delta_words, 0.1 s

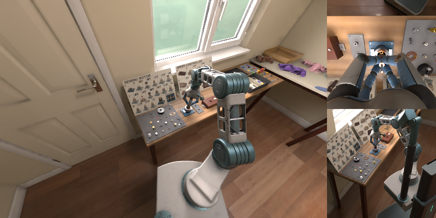R 213 647 604, -2 100 0, -95 -2 31, 11, tips 0 -13 157, 14 0 157, 0 16 157, -15 0 157. Base. Head -1 50. Camera 1497, 0 77 64, 100 0 0

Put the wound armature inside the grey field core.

R down 5 tipaway 0 close 11t500509496i487501493m499485492r514501492 B500500500
